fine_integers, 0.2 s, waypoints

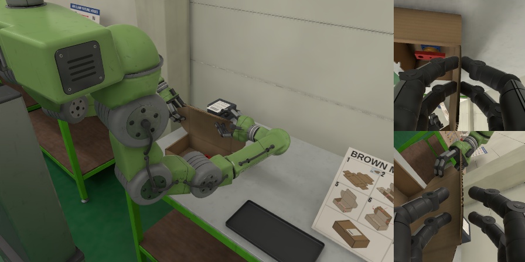R 589 -94 1048, 23 97 -13, 47 0 88, 22, tips 19 -19 147, 18 19 147, -18 19 147, -18 -19 147. L 631 146 950, 6 -64 -76, 100 10 -1, 0, tips 18 7 146, 18 -6 146, -18 -8 146, -18 5 145. Base. Camera -230 -596 1614, 67 51 -54, 61 -79 0
58861,-9389,104808,-7816,-21039,-19588,2246,1859,-1933,14659,1842,1913,14699,-1842,1916,14667,-1842,-1894,14659,63077,14633,95032,17125,18948,-6318,0,1849,650,14580,1842,-628,14582,-1842,-793,14612,-1842,504,14523,0,0,0

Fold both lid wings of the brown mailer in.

58127,-15730,105231,-5745,-22855,-19224,3296,1860,-2447,14658,1842,2456,14696,-1842,2459,14663,-1842,-2405,14653,63069,14682,95024,17065,18961,-6287,0,1850,-1233,13516,1842,2172,12782,-1842,1942,13020,-1842,-1729,13304,-66,49,2
